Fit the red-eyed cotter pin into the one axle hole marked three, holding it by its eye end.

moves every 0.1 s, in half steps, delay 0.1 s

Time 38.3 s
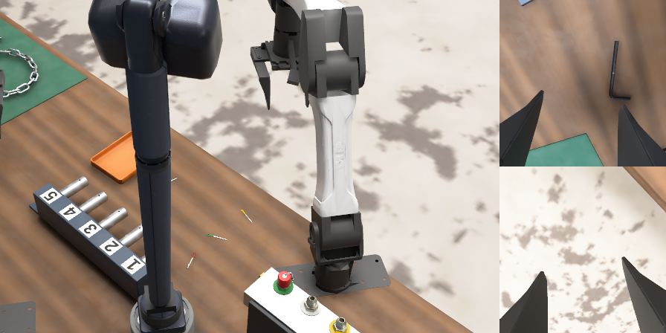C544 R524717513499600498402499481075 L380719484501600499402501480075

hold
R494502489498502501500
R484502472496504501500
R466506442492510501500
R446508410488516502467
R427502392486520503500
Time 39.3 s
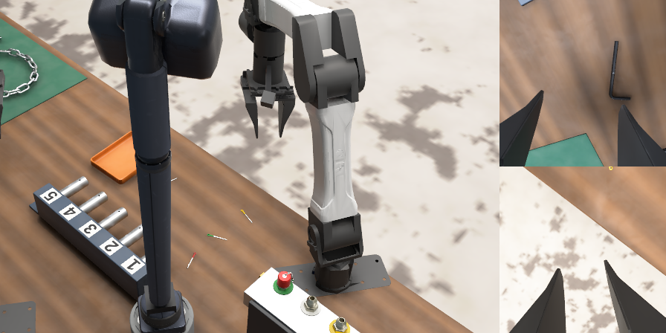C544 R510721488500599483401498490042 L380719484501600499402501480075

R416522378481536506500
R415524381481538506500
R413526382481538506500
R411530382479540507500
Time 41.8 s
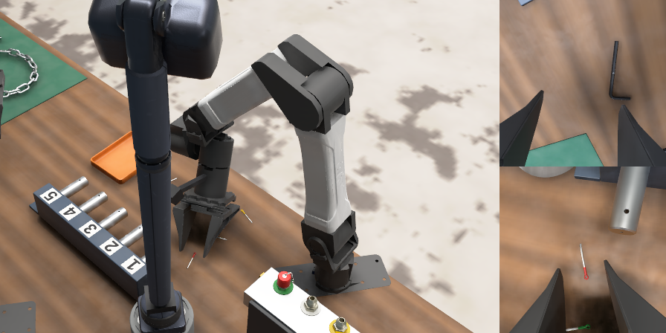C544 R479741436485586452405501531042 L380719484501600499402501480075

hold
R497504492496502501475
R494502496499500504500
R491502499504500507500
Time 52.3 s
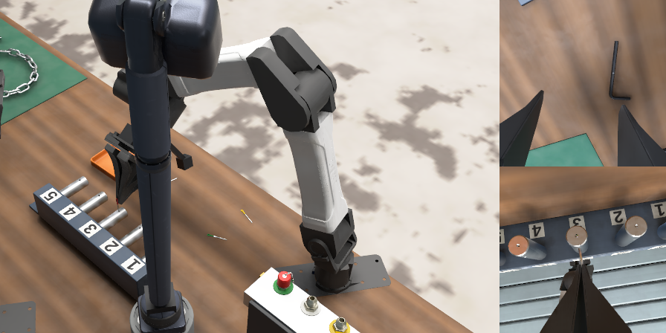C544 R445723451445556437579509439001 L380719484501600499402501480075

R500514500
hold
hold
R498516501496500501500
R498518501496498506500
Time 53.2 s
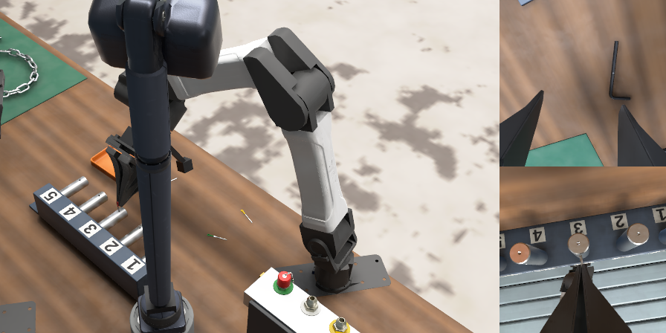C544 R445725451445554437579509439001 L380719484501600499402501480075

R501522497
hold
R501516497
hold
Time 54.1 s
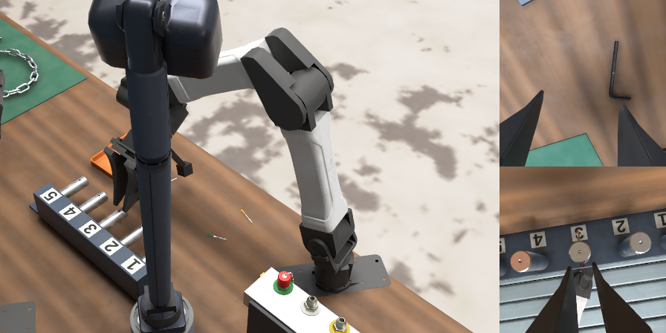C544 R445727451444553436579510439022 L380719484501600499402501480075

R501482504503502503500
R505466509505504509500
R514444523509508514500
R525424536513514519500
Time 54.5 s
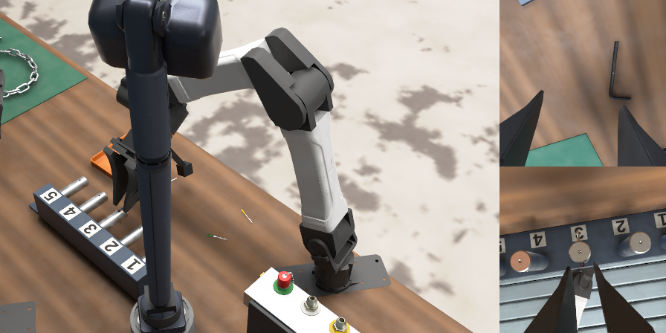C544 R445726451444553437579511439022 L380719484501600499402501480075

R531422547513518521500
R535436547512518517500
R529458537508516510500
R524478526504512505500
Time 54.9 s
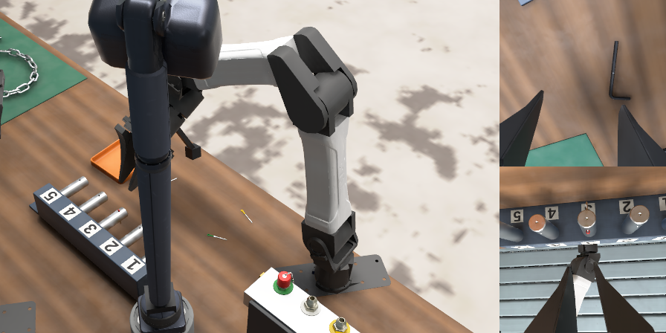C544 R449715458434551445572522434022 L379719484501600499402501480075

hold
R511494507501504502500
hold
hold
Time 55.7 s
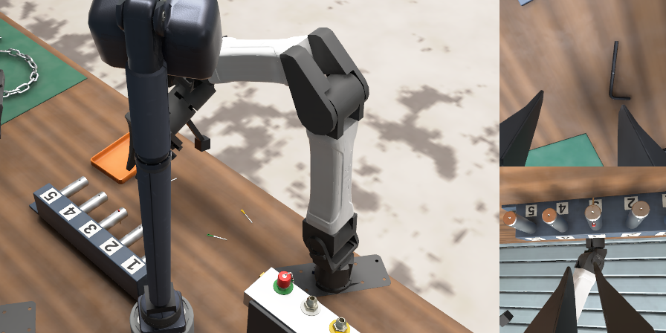C544 R451714461432551448569523432022 L380719484501600499402501480075

hold
hold
hold
hold
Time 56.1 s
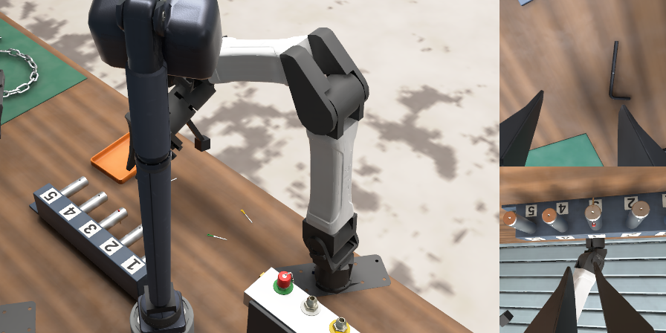C544 R451714461432551448569523432022 L380719484501600499402501480075

hold
hold
hold
hold
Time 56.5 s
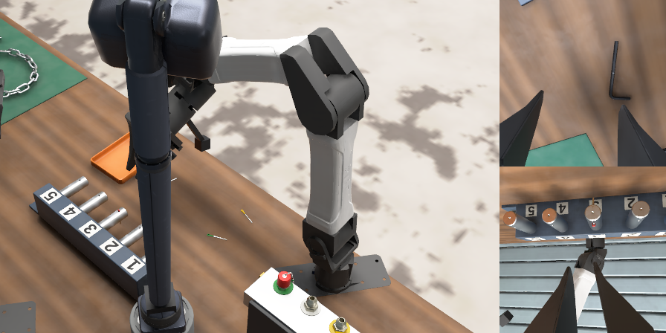C544 R451714461432551448569523432022 L380719484501600499402501480075

done
